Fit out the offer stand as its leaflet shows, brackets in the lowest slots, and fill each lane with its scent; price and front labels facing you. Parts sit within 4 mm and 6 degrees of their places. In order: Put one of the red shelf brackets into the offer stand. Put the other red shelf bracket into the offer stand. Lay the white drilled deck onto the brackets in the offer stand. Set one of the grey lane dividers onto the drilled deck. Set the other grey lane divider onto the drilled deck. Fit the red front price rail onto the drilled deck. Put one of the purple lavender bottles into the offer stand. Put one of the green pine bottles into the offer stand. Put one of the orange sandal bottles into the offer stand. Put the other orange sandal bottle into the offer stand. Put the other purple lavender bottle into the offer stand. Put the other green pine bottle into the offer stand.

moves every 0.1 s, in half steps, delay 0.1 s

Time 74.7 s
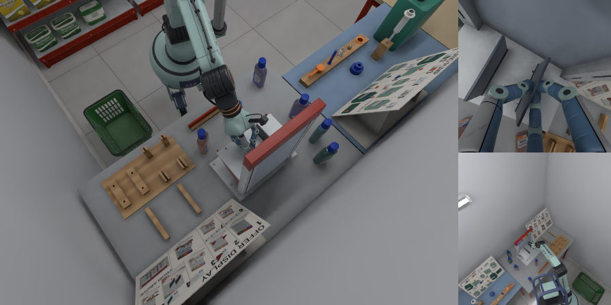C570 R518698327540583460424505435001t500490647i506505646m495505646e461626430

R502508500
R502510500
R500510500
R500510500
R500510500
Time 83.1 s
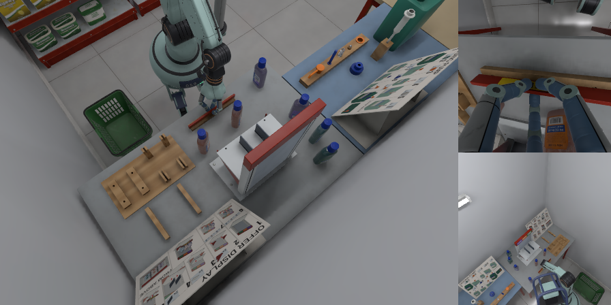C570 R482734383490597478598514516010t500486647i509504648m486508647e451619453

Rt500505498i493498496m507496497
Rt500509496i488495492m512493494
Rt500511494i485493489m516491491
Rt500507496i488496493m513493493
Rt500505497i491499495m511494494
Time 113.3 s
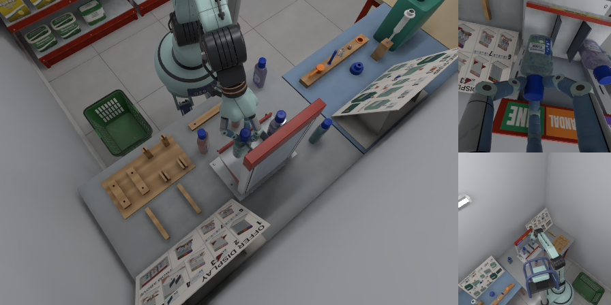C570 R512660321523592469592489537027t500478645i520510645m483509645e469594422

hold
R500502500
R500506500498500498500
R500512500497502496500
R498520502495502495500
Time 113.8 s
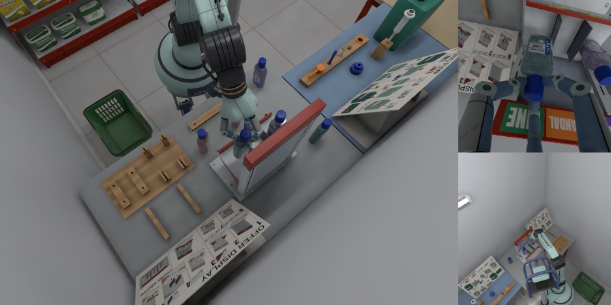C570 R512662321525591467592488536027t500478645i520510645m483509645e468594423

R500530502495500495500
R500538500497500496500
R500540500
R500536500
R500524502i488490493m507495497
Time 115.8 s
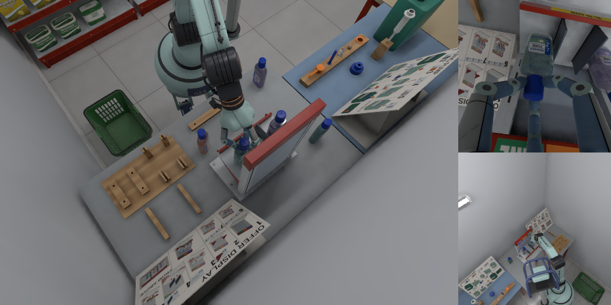C570 R512676320526590464593487535027t500478645i520510645m482509645e469595422

hold
R500502500
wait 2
R500502500t501509497i491492495m505496498
Rt500503499i497497498m502499499
Rt500499500i501500500m499500500
Rt500497500i503502500m497502500
Rt500496500i503502500m497502500
hold
Rt500499500
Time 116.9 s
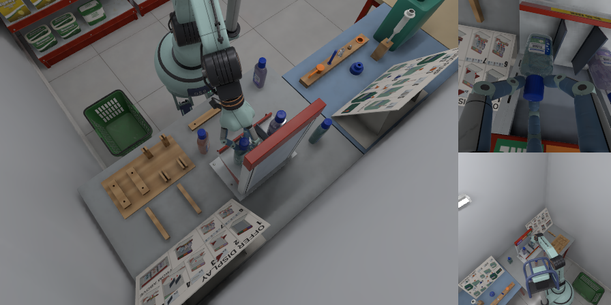C570 R512676320526590464593487535034t500474646i523512645m479511645e469595422

Rt500499501i501501501m497502501
Rt500498501i501501501m497502501
Ri502502501m496503501
Rt500498500
hold
hold
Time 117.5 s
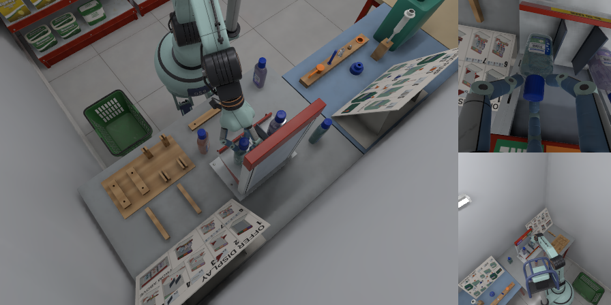C570 R512676320526590464593487535042t500471646i525514646m475514646e469595422

R498492504t500497500i503502500m497502500
R495484505t500497500
R493470509500502500500
R490460513502504500500
R486452518504510501500
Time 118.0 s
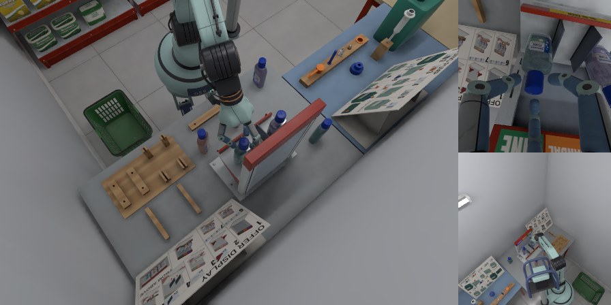C570 R511670322525590464593487534048t500468646i528516646m472516646e468594426

R481452522508518499500t500498500i502501500m499501500
R475460523514530500500
R471472522518540502500
R469488524520546505500
R464500526522550505500
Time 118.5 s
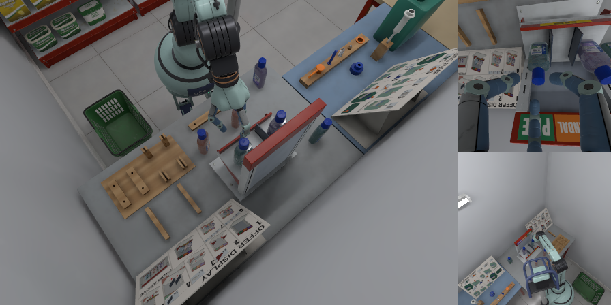C570 R503661329514594470599486502051t500466646i530517646m471517646e466593430

R463512523519552507500
R463522521517552508500
R467530518515552510500
R472534516513552510500
R474540515511554511500
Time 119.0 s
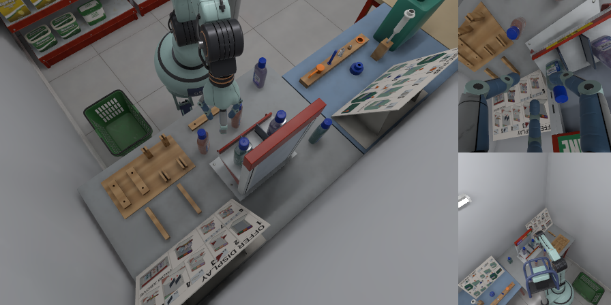C570 R493668335496598482589495454052t500466646i530517646m471517646e467593427

R474542515508554513500
R478544511506554513500
R481546510504552515500
R481546510502552516500
R483546510502552516500
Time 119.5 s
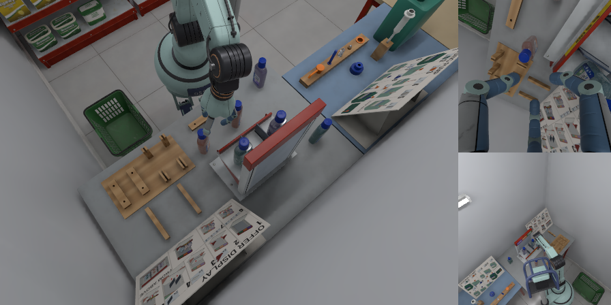C570 R487680339476597494555508417052t500466646i530517646m471517646e470595420

R485548510500552518500
R485548508497550520500
R487542504496544518500
R491536505496538516500
R494526503496526512500
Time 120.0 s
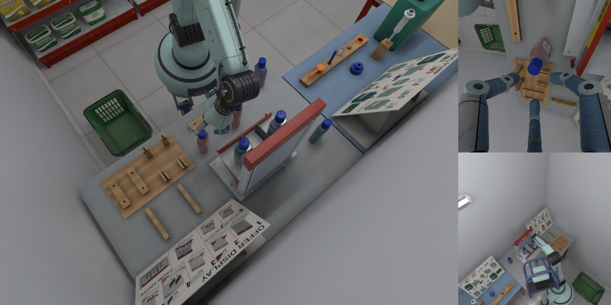C570 R483692341461592506512512401052t500466646i530517646m471517646e474599410

R496516501497516508500
R498508502
R500504500500502502500
R500500500
hold
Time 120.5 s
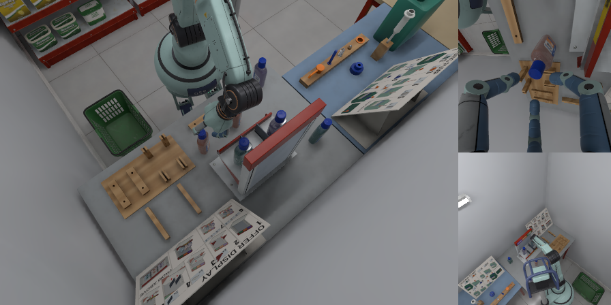C570 R482694341458590508504511401052t500466646i530517646m471517646e476600408

hold
hold
R498506500
R496514499
R494522501500500498500
R492528501
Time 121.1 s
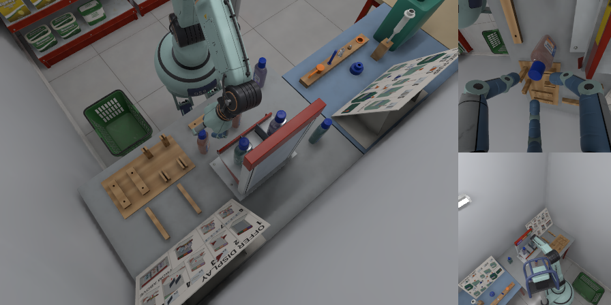C570 R481697341458590508504511401052t500466646i530517646m471517646e476600407

R490534501
R490538503t500504500i496498500m503498500
R490534503
R490528503t500504500
R492520501t500503499i496498499m504497499
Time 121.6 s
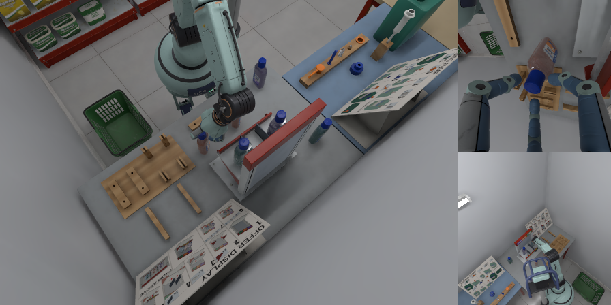C570 R478706342458591508504511401045t500470646i526515646m474515646e476601404

R494512499t500501500i500500501m500500501
Rt500505498i494497498m506497498
Rt500499501i501500501m499501501
R500500500t500504500i496498500m504498500
Rt500509501i492495501m508495501
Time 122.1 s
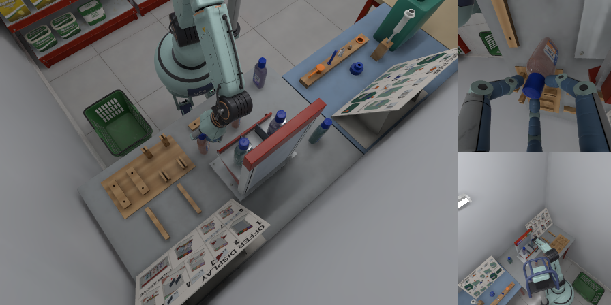C570 R477707342459591508504511401039t500472646i524514646m476514646e476601404

Rt500501500i498499500m502499500
Rt500505498i492496497m508495497
Rt500509496i488493494m512493494
Rt500513495i484491492m515491492
Rt500509496i488493494m511493494
Rt500506498i491495496m508495496
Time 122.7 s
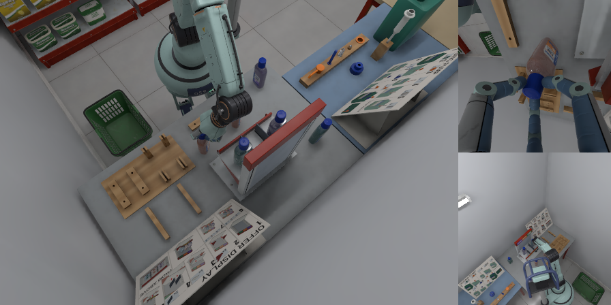C570 R477707342459591508504511401026t500478646i518510645m482510645e476601404

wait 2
Rt500507497
R500498500
R500492502500498500500
R502482500500494500500
R506470501500484500500
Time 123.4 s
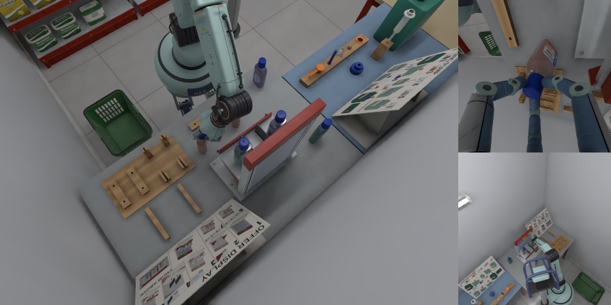C570 R477706342459591508506511401026t500478646i518510646m482510645e476601405

R508458501502472500500
R514446502500460500500t500508497i489494495m510494495
R520442503500450498500t500509496i488493494m511493494
R523442507500446498500t500511495i486492493m513492493
R527444510500444500500
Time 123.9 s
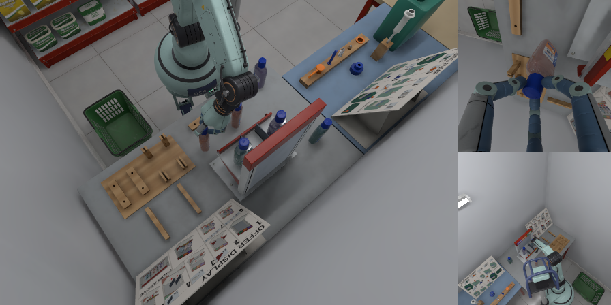C570 R481693342459591493540511409026t500478646i518510646m483510645e472596417

R529446512500444500500m512492494
R532446514502444498500
R534448519502444498500
R534452520502444500500
R536452521500444500500
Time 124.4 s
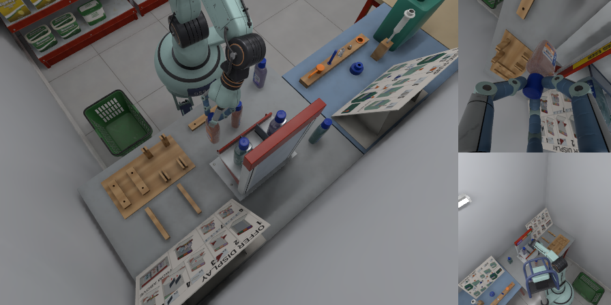C570 R490679345469591474581511442026t500478645i518510646m483511645e463593432

R538454521500444498500
R540456519502442498500
R541456513502442500500
R544458504502444500500
R547460496502444498500
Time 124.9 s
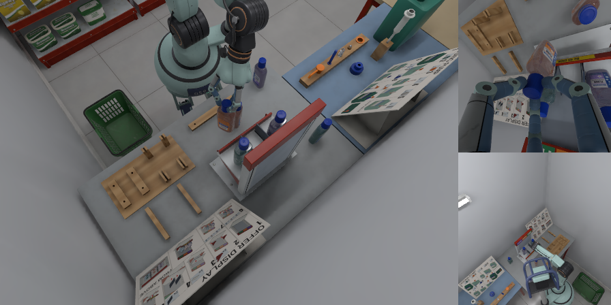C570 R501667350487592462599511492026t500478645i518510646m483511645e456592440

R548464486502442498500
R545468478502442498500
R544474469502442500500
R543480465500444500500
R541486461500442498500
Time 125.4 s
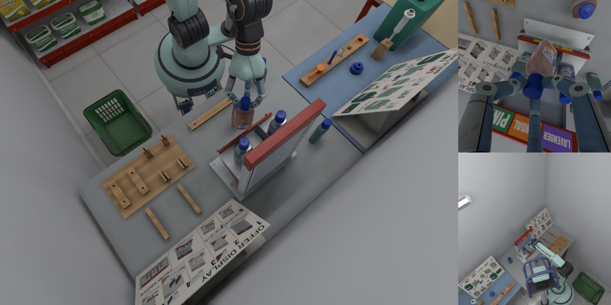C570 R515658344508593463589510545026t500478645i518510646m483510645e459592437

R540494459500444500500
R533502460500448500500
R529506465500456500500
R517508476500468500500
R510508487500480498500
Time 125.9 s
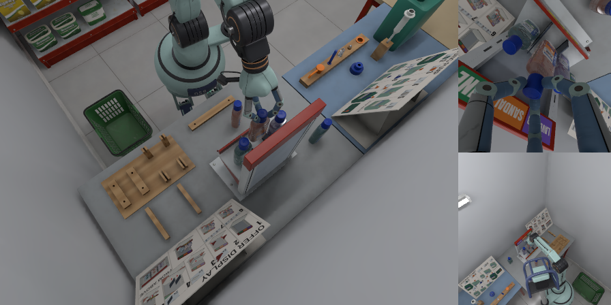C570 R524658334523593471560510580026t500478645i518510646m483510645e467594427

R505504495498490498500
Rm511491494
R500500502
hold
hold
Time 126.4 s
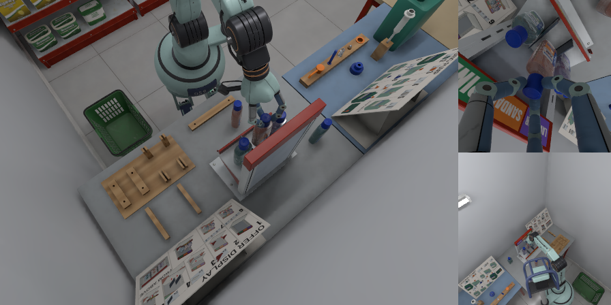C570 R525659333526592472554510583026t500478645i518510645m482510645e467594427

hold
R500502500
R502508500500500502500
R502516498
R502524498
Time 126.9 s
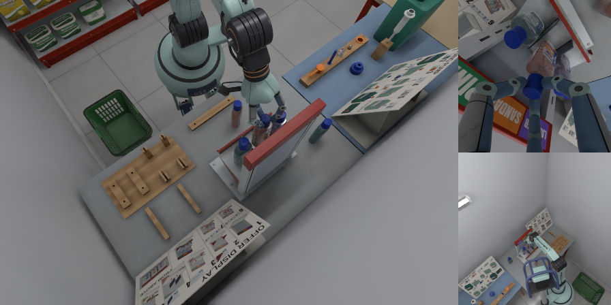C570 R526661333525593472554510583026t500478645i518510645m482510645e467594426

R502532498500502502500
R502536498
R500536498
R500530500
R500522502
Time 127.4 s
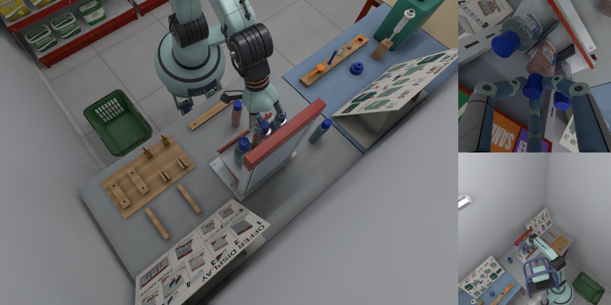C570 R526671333524593472555511583026t500478645i518510645m482510645e468594424

R500514502
hold
hold
hold
hold
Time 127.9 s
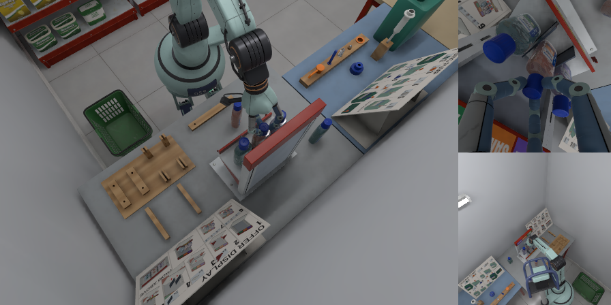C570 R526673333524593472555511583026t500478645i518510645m482510645e468594424

R498504498500498500500
R498508498
R498510500
R500508500
R500504500
hold
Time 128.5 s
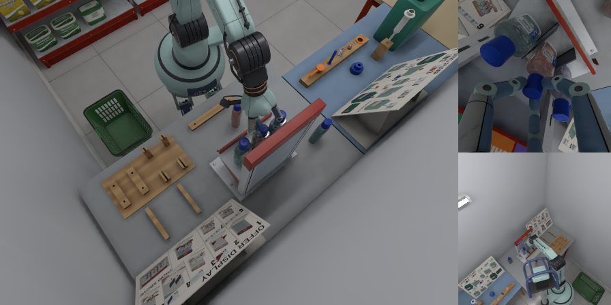C570 R526675332524593472554511583026t500478645i518510645m482510645e469594423

hold
R500502502t500505498i493496497m506496498
Rt500500501i499500500m501500500
R500502500t500498500i502501500m498501500
Rt500496500i504502500m497502500
Ri504502500m497502500
Rt500497500
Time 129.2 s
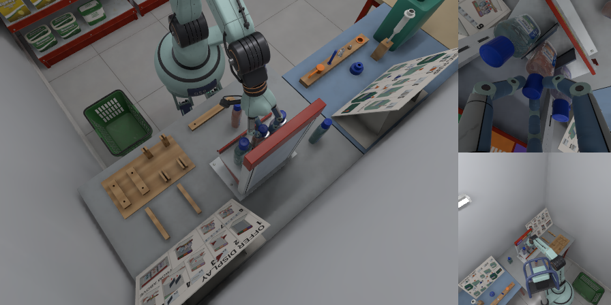C570 R526675333524593472554511583031t500475646i520512646m480511645e469594423

Rt500499500m498501500
Rt500499500i502502500m497502500
Rt500499500i503502500
Rt500498501m497502501
Ri502501501
hold
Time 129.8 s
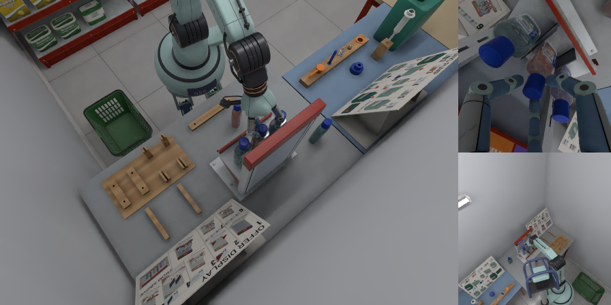C570 R526675332524593472554511583042t500471647i525515646m475514646e469594423

hold
R498492502t500497500i503501500m497502500
R495482505
R493470509t500497500
R493460511502502500500
R490452515504510501500
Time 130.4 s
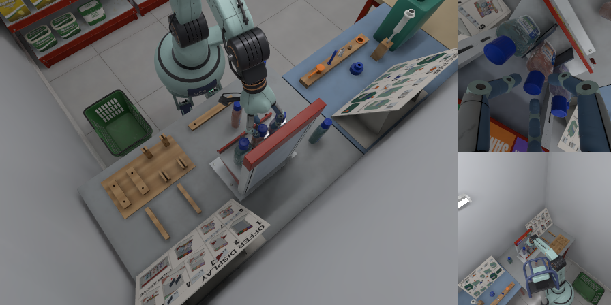C570 R525670334524593472554511583048t500468647i528516647m472516646e467594426

R490450517506520501500t500498500i501501500m498501500
R491456523508530501500
R492466529512538502500i501501500
R494478533512546502500
R491488537512552502500
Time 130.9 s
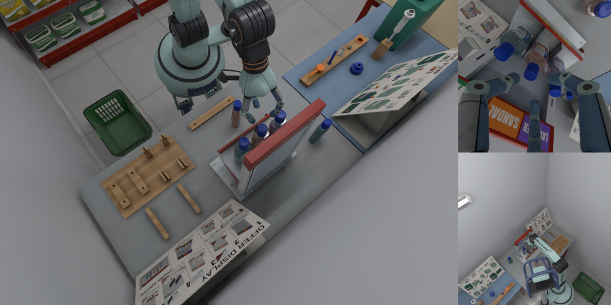C570 R522659340517595474574505567051t500466647i529517647m471517647e464593430

R491498541512552504500
R492506543509554505500
R495512542507554505500
R495518540507554505500
R495524536505554505500
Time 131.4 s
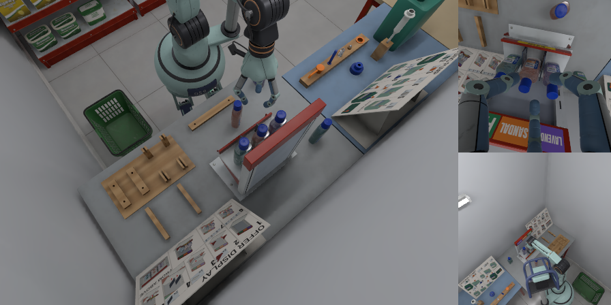C570 R519660352501597477597504523052t500466647i529517647m470517647e462593432

R498528534503554504500
R498530534501554506500
R498532532499554506500
R498534528497554506500
R499536526497554508500
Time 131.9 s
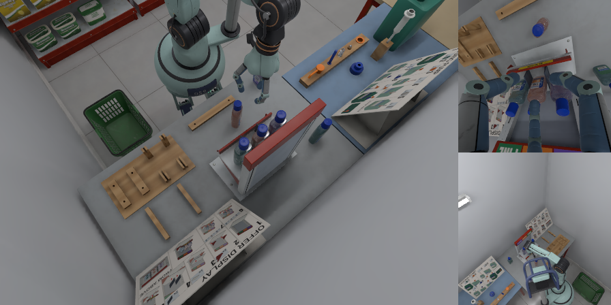C570 R518668361486597482596509473052t500466647i529517647m470517647e463593429

R497538526495554509500
R497540524493554509500
R497540522491552509500
R497542522491552509500
R497542520489552509500
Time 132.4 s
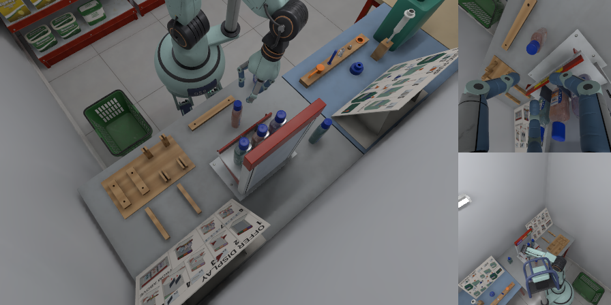C570 R517678368470594487570513430052t500466647i529517647m470517647e469594424

R496542516487552510500
R494542513485550510500
R494544513482550512500
R495538509485544510500
R493532505487534508500
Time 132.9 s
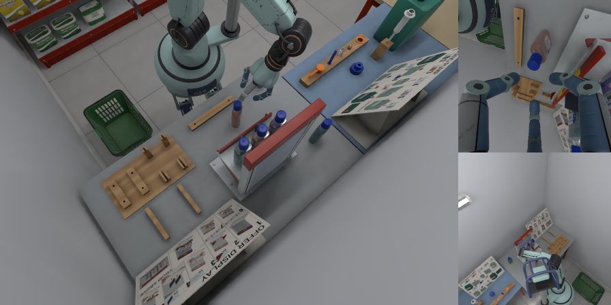C570 R515690372455589492528506404052t500466647i529517647m470517647e477597419

R494526503489524507500
R496516501494516503500
R498508500498508502500
R500502500
hold
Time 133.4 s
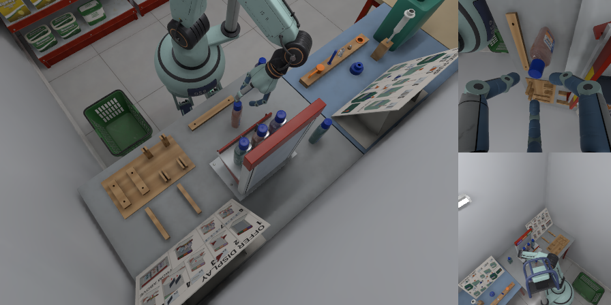C570 R514695373450586494511500401052t500466647i529517647m470517647e481598416

hold
R498508500500504500500
R496518498500508500500
R492530497500508498500
R486538498500508498500t500505500i496498500m504498500
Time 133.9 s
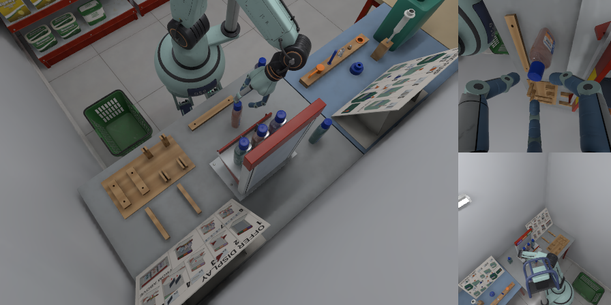C570 R513699372450587496507500400052t500466647i529517647m470517647e482598415

R484542498500508500500t500504499i495497499m505497499
R484538498500508500500t500504500i497498500m504498500
R488528498t500505498i494497498m505497498
R490518501t500499500i500500501m499500500
Rt500500501i501500500m499500500
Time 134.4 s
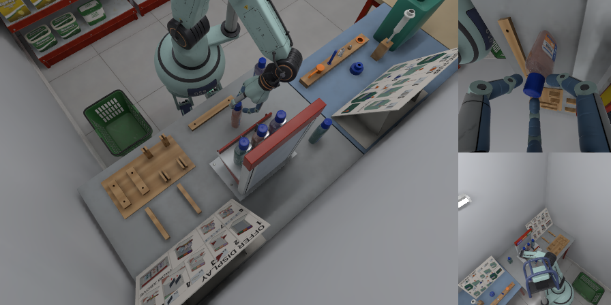C570 R509707372450587499502500400039t500472646i523514646m476514645e484600413

R498502500t500498501i502501501
hold
Rt500511500i490494500m509495501
Rt500512500
Rm510495500
Rt500501499i497498498m503499498
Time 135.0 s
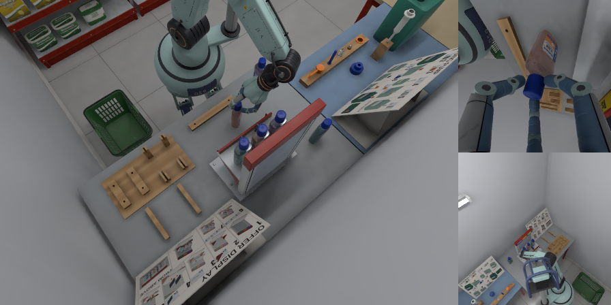C570 R509708372450587499502500400029t500478647i520511647m479512648e484600413

Rt500506496i491495494m509495494
Rt500511494i485491491m515491491
R500500500t500512494i484491491
Ri485492492m513492493
hold
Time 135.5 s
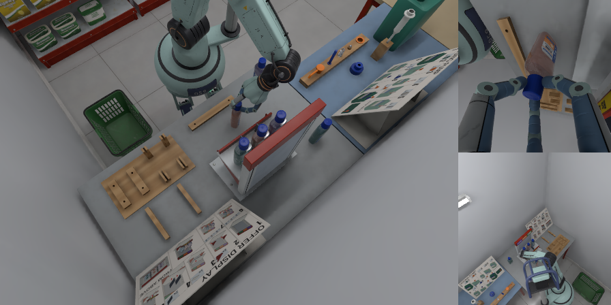C570 R509708372450587499502500400027t500479646i519511646m481511646e484600413

Rt500510495
hold
hold
hold
R500498500
hold
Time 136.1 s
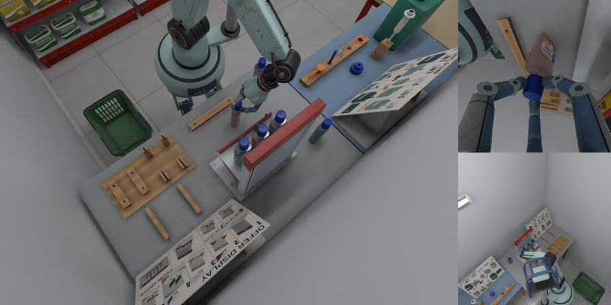C570 R509708372450587499502500400027t500479646i519510646m481511645e484600413

hold
hold
hold
R500490500500498500500
R500480500500494500500
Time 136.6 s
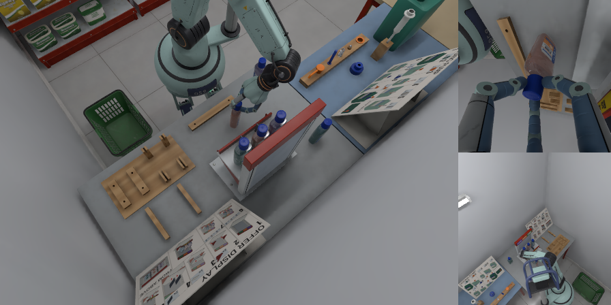C570 R509707372450587499503500400027t500479646i519510646m481511645e483600413

R498470498500484500500
R497460496500474500500
R495452493500464498500m512492494
R495450493500456498500
R493450491500450498500
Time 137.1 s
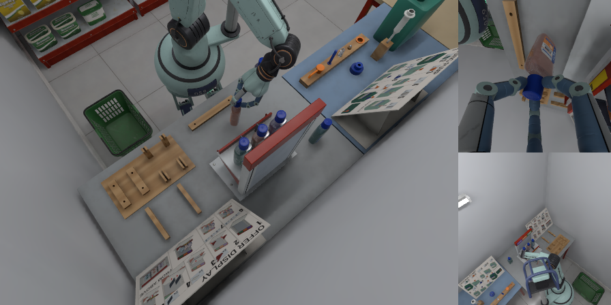C570 R508696370454587485530500405027t500479646i519510646m481511645e475596420

R491452489502446498500
R490454487502444498500
R490454487500446500500
R490454487500446500500
R490454487502446498500
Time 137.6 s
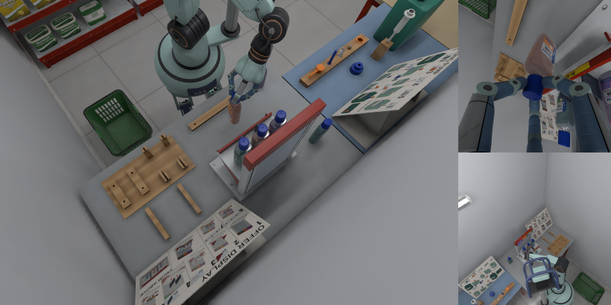C570 R506684366468588466573500432027t500479646i518510646m481511645e459593431

R492452485502444498500
R494454485502446500500
R496454483502446500500
R498454484502444500500m511491494
R500456482502446500500
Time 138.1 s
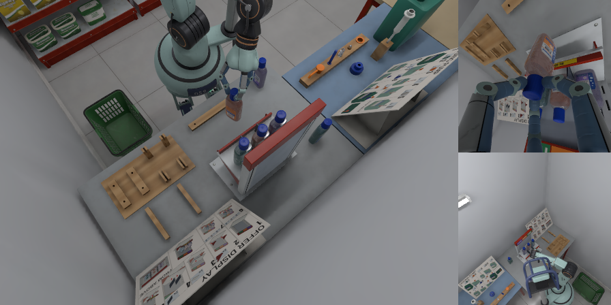C570 R505671361490589457597500478027t500479646i518510646m481510645e447593443

R503458480502448500500
R507460479502448500500
R509462477502448500500t500511495i487491493m512492494
R513468476502450500500
R518472472502448500500
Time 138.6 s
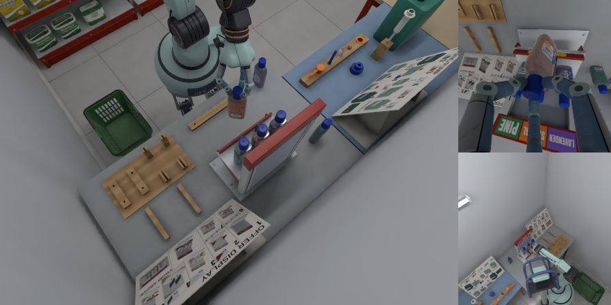C570 R508661355511590459597500526027t500478646i518510646m481510645e449594450

R520476468502448500500
R520482466502448500500
R523490465502446502500
R523498463500446502500
R520506466500452500500
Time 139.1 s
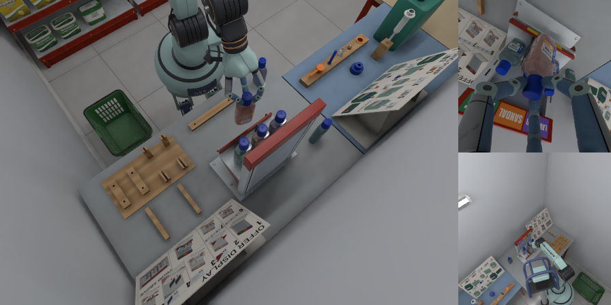C570 R514657346527591470573500568027t500478646i518510646m481510645e459592443

R517510474500460500500
R512508483500472500500
R507506491500480500500
R503502494500490500500
hold
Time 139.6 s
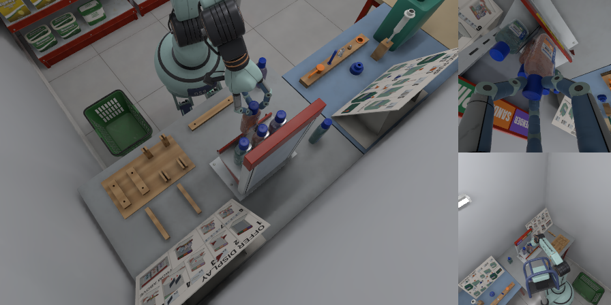C570 R517659342534592478554500584027t500478646i518510646m481510645e463592436

hold
R500500502
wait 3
R502500500
R502502498498500498500
R502504498496500498500t500512495m511492495
